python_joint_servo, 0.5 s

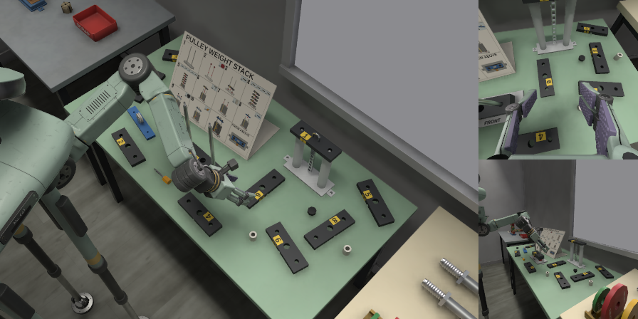R joints 18 108 89 121 112 90 -104, 418 -498 187, 49 -38 -79, -61 -80 1, 75. Torso joints 614. Base. Camera -277 -781 1418, 53 22 -82, 36 -93 -1
arm.servo_j([0.319, 1.882, 1.556, 2.105, 1.946, 1.565, -1.807])
arm.gripper.move(0.075)
torso.move(0.614)
base.move(0.000, 0.000, 0.000)

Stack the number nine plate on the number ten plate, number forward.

arm.servo_j([0.814, 1.849, 1.978, 2.044, 2.272, 1.874, -2.373])
